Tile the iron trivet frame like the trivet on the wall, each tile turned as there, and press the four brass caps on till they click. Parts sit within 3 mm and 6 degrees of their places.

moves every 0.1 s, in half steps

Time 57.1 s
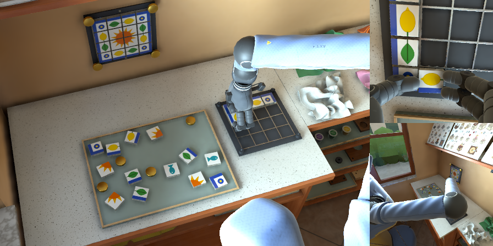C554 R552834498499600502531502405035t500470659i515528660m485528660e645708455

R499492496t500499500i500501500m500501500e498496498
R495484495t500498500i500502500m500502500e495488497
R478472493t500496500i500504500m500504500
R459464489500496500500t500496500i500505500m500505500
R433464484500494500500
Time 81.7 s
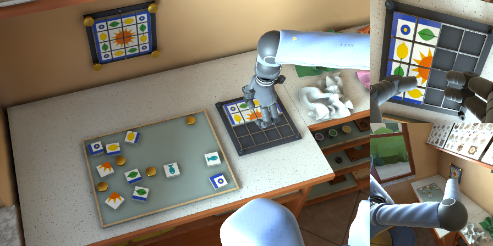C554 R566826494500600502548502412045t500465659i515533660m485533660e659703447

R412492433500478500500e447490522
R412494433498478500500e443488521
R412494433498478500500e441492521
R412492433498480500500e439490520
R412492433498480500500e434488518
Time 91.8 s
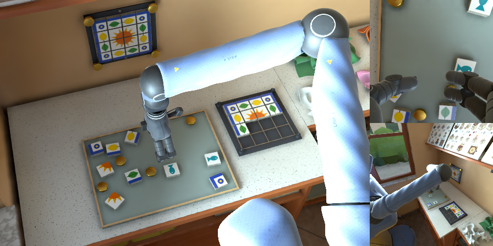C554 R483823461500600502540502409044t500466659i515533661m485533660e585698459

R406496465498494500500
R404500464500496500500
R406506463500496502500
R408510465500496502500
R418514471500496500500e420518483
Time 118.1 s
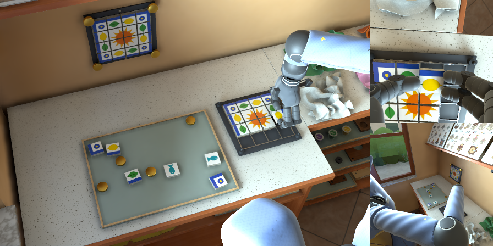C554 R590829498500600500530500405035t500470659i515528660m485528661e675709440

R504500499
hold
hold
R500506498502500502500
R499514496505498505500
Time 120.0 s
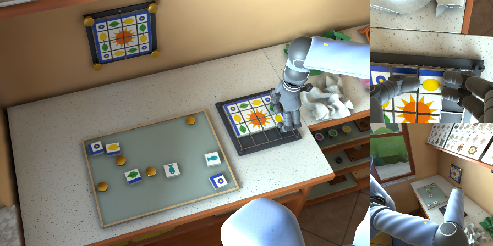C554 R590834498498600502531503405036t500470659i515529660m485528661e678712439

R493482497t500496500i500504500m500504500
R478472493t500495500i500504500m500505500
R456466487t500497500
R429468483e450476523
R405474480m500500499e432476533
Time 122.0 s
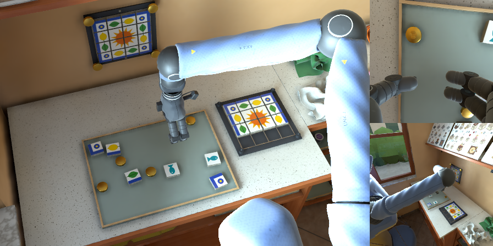C554 R494823479500600501534501406045t500466659i515533660m485533660e596700461

R397494478
R397494478
R397494478e405508488
R396496476e404510484
R396500476500498502500e402516483
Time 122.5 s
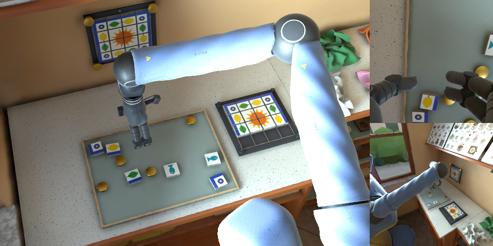C554 R465822473500600500534500406045t500466659i515533660m485533660e568702458

R399506477
R401512479
R410516481500500500500
R422516482
R444514486
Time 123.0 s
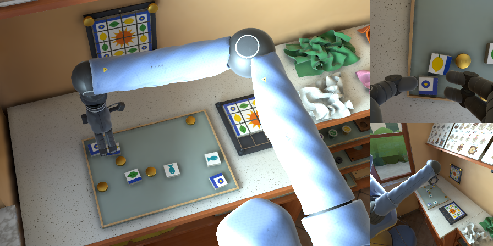C554 R439826468500600499535499406045t500466659i515533660m485533660e543708452

R465510489502498502500
R480504494
R491502498
hold
hold
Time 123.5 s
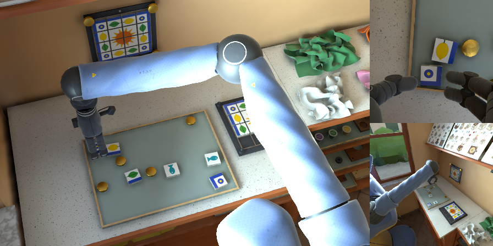C554 R434828467500600500536500407045t500466659i515533660m485533660e538710450

R499498496
hold
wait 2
R502498498
hold
hold
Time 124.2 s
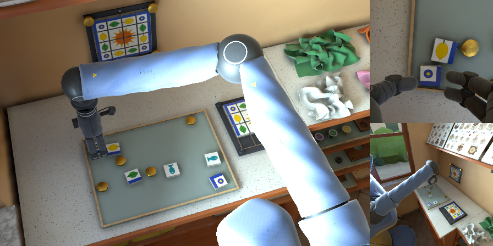C554 R434828467500600500536500407045t500466659i515533660m485533660e538710450

R500498498
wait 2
R500516498
R498530498
R498530500e488520501
R498520500
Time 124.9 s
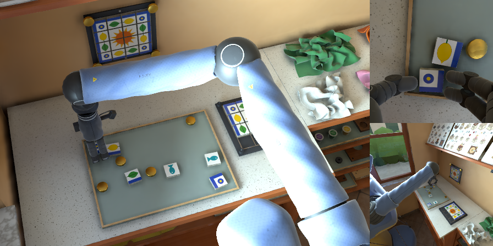C554 R434834467500600500536500407045t500466659i515533660m485533660e537713451

R499510496
R499504496500500500500
R500500498
hold
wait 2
Rt500507500i500495500m500495500
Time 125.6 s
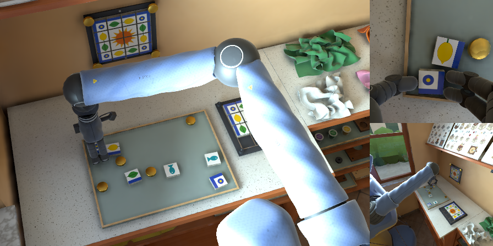C554 R433835467500600500536500407044t500466659i515533660m485533660e537714451

hold
Ri500495500
Rt500499500i500499500m500499500
Rt500502498i500497499m500498499
hold
R500492498t500503498m500497499
R502480498t500503499i500497499
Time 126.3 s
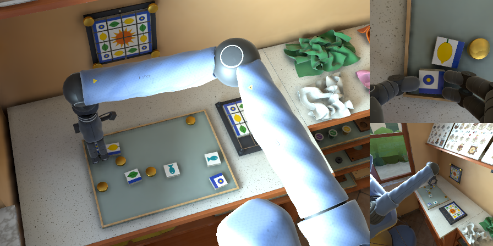C554 R433835467500600500536500407037t500470658i515530660m485530660e537713451

R512472499
R531468499t500503499m500497499
R558470502t500504499i500497499
R587476505500502500500i500496499m500496499
R604482506t500505499e595480530
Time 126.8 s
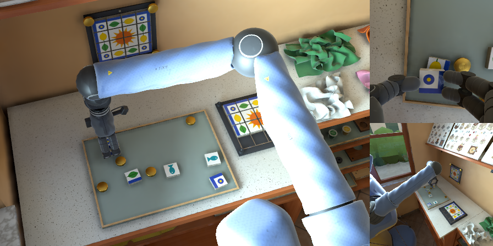C554 R446828468500600501535501406036t500470659i515529660m485529660e551708455

R606488506t500506498i500495498m500495499e596482526
R605492504m500495498e595486522
R606494506498502498500t500507497i500494498m500494498
R606492506
R606492506500502498500
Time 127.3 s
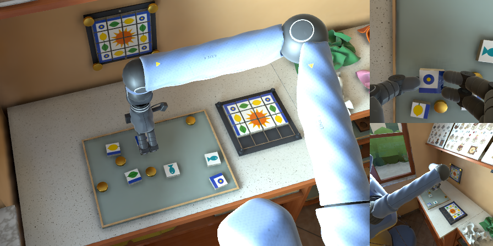C554 R476826470499600500534501406035t500470659i515528660m485529660e580703461

R606492506e595492506
R606494506e595492502
R605492504498502498500e596496499
R606492506e598500497
R606494506e597500493
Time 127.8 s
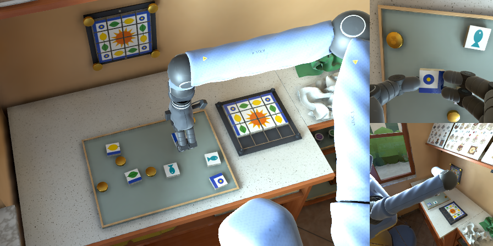C554 R506825472499600500533500406035t500470659i515528660m485529660e609701460

R604492506500502498500e595500487
R604492506e599504484
R603498504e597508483
R603502504e594508479
R603508504500502498500e593514478
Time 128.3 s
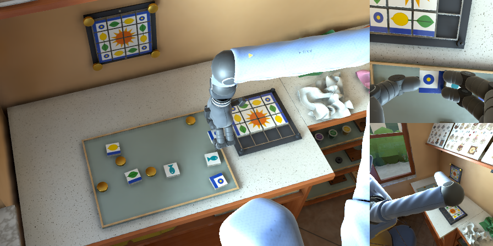C554 R533824474499600500532500405035t500470659i515528660m485529660e637701455

R597512505e587518477
R585514506e575520477
R566514502500502498500e558520483
R545510500e541516489
R527506500
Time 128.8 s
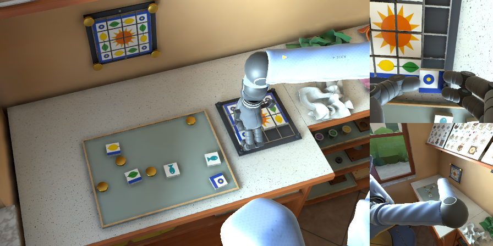C554 R556828475499600500530500405035t500470659i515528660m485529660e656705449

R512504499
R506500499
R502498498
hold
hold
hold
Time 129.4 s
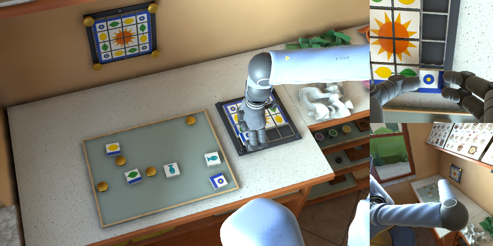C554 R559830475500600500530500405035t500470659i515528660m485529660e658706449

hold
R498496498
R496496499
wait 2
R499496496
R499498496502500500500
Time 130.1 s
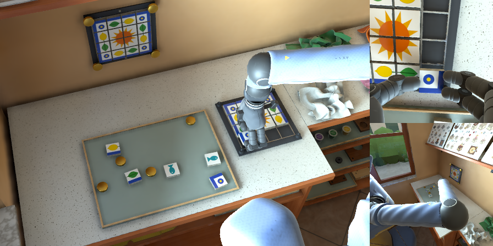C554 R559829475500600500530500405035t500470659i515528660m485529660e657706449

R501506496504500499500
R501516496506500499500
R500516498506500499500
R500512498
R500508498
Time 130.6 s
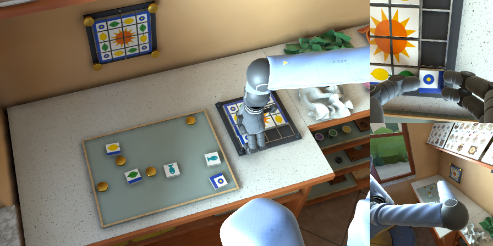C554 R559834475501600503530503405035t500470659i515528660m485529660e657708450

R500506498
hold
hold
R499500496
hold
hold
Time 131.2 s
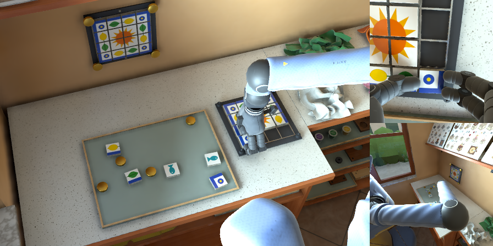C554 R559834475501600504530503405035t500470659i515528660m485529660e657708450

R500498498t500504499i500497499m500496499
R500496498t500499500i500499500m500499500
R498490498t500498500i500502500m500502500
R493482497500502498500t500497500i500503500m500503500
R481472496500510498500t500496500i500505500m500505500
R464468494500520500500e471484506
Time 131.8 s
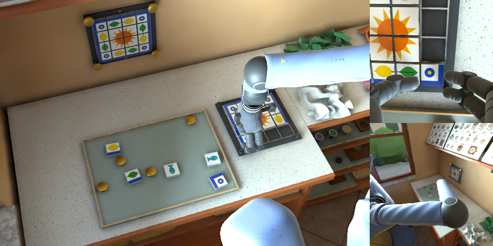C554 R557830475501600503525503403042t500467659i515532660m485532660e655707450

R441470492500528500500m500502500e450484515
R420474491498534500500e429484522
R412482491498534500500
R412490491500534500500
R414494490500534502500
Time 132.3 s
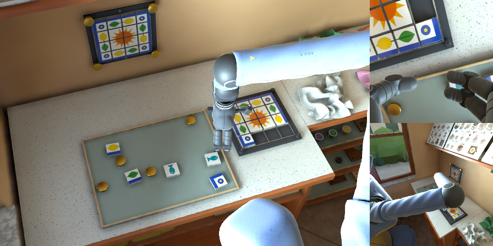C554 R534826473502600502493502400045t500466659i515533661m485533660e636702456

R414492492500534502500e427504520
R414492490500534502500e424502517
R412492491500534502500e424506517
R412492491500534502500e426512516
R414492490500534502500e425512512
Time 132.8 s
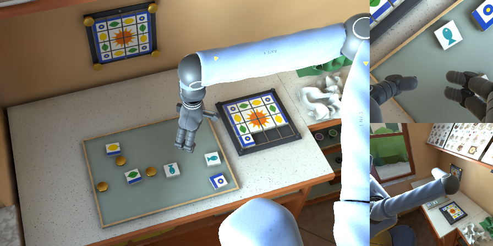C554 R510824471502600501460502408045t500466659i515533661m485533660e613703461

R414494490498534502500e418492501
R414492490500534502500e415478494
R412490491500534502500e418492498
R414494490500532502500e425512502
R414494492500534502500e427518502
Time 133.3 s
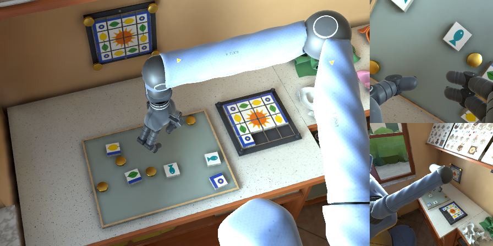C554 R488823470502600500435501424045t500466659i515533660m485533660e590701461

R414494490500534502500e426518500
R414496490500534502500e426520498
R413500488500534502500e423520494
R414506490502534502500e416500482
R416510492502534502500e418500479
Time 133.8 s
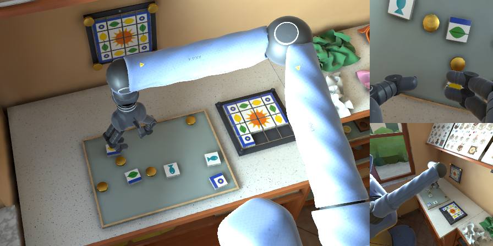C554 R462824468501600500412501453045t500466659i515533660m485533660e567703458

R424512490500534502500e432520488
R437514493500532502500
R454514496502526502500
R468512495502520502500
R483506496500512502500
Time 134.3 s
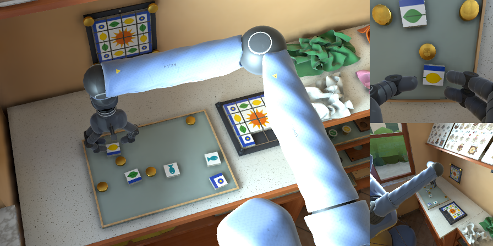C554 R449828467501600500403501476045t500466659i515533660m485533660e553709456

R491502496500506502500
hold
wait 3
R500498498
hold
R500500498
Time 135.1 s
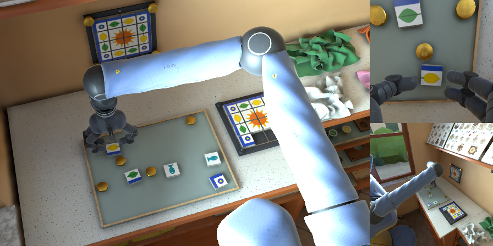C554 R448828466500600500402500478045t500466659i515533660m485533660e553710456

hold
hold
hold
R499512496
R499528496
R499528496
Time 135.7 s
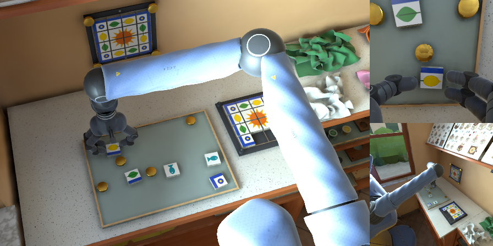C554 R448831466500600500402500478045t500466659i515533660m485533660e552712457

R500518498
R500510498
R500504498
R500500498
hold
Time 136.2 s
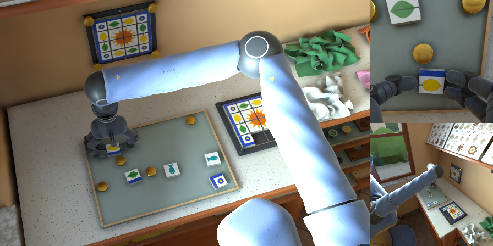C554 R448835466500600500402500478045t500466659i515533660m485533660e552714457

hold
Rt500503500i500495500m500495500
hold
Rt500507500i500495500m500495500
Ri500495500m500495500
Rt500500499i500499500m500499500
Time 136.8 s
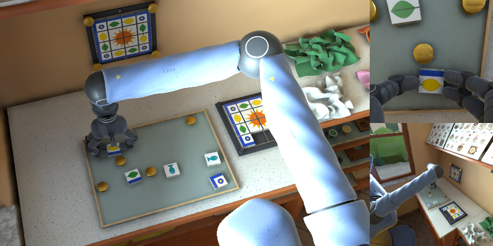C554 R448835466500600500402500478036t500470660i515529661m485528661e552714457

Rt500501498i500497499m500497499
R500494498t500502498
R500482498t500504499i500497499m500497499
R512472497t500504499
R531468499500498500500i500497499m500496499e527476502
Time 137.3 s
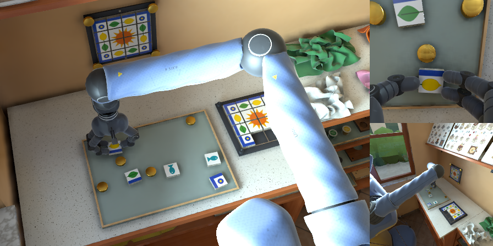C554 R450831466500600500402500478036t500469659i515528660m485528660e554712457

R556468504t500505498i500496499
R581474507500498500500
R598484509t500506497i500495498m500495498
R605490510500498498500e593486514
R603492510500498498500t500507497i500494498m500494498e592486510
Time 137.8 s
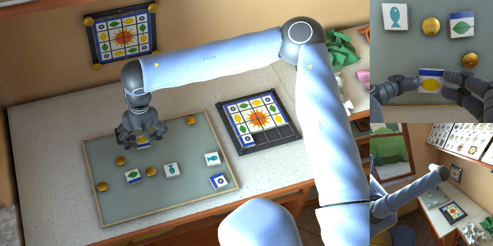C554 R475827469499600501403500476035t500470659i515528660m485528660e576706461

R602492508500498498500e594494510
R602492508t500508496i500493497m500493497e596496508
R602492508500498498500e597498503
R602492508e596496497
R602494508500498498500e597494493
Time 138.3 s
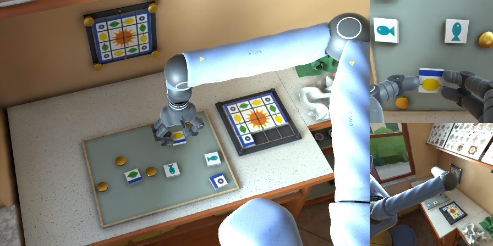C554 R504825472499600501403500474035t500470659i515528660m485528660e604704462

R602492508e596498491
R602492508498498498500e598502489
R602494508e597502485
R603492510500498498500e596502479
R603492510e595508477
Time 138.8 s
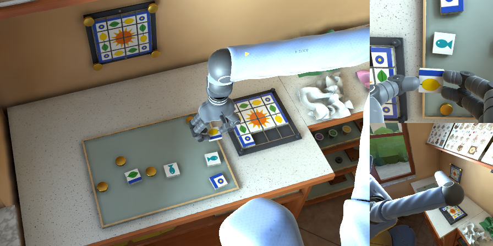C554 R533824475499600500404499473035t500470659i515528660m485528660e633703457

R602498508500498498500e595512475
R600504509e590512472
R600508509500498498500e588516471
R594510508e582520472
R583512506502498498500e572522474
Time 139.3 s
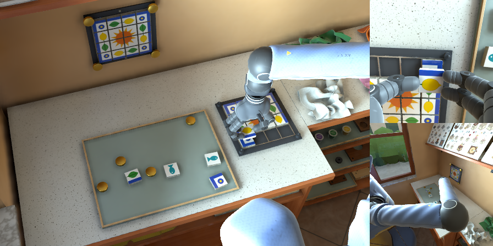C554 R561826478499600500404499471035t500470659i515528660m485528660e659706449

R564514504502498498500e555520478
R544512503e538518486
R527508500e523510491
R512504499
R504500499
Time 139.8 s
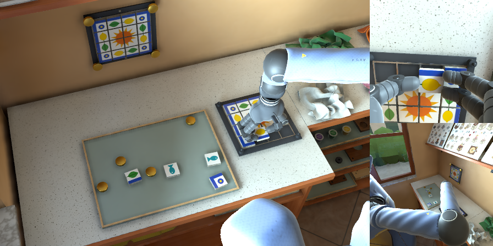C554 R571829479500600500405500470035t500470659i515528660m485528660e668709445

hold
hold
hold
R497506497498498509500
R497516497495498515500
R502516498496498511500
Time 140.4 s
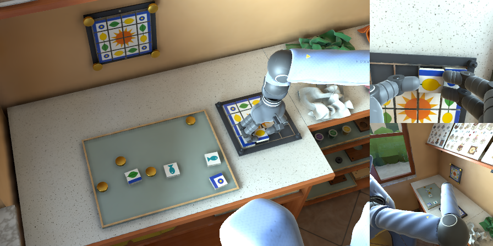C554 R571832479495600498405494470035t500470659i515528660m485528660e672713443

R498512498
R497508497
R497504497
R500500498
R500500498
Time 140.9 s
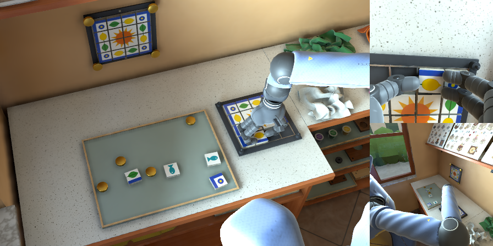C554 R570834479493600498405493469035t500470659i515528660m485528660e673715443

R500498498
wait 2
Rt500506498i500495498m500495498
R500494498t500502499i500498499m500498499
R498488498t500499500i500501500m500501500
R493482495t500498500i500503500m500503500
